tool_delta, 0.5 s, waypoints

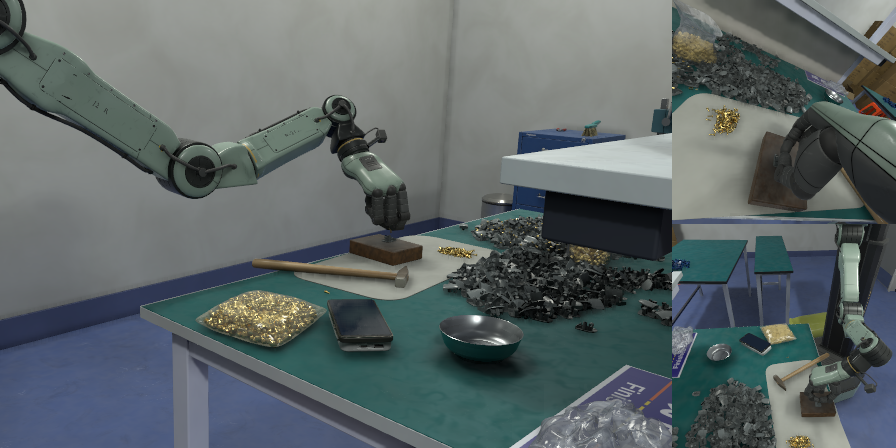R 119 319 1359, 17 99 4, 49 -5 -87, 0, tips 22 48 128, 26 64 130, 8 53 78, -14 51 69. Camera 370, 1 22 98, 100 -4 0

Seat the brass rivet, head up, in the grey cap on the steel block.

R497501502508490500500t500502499i500497499m500500500r500499500
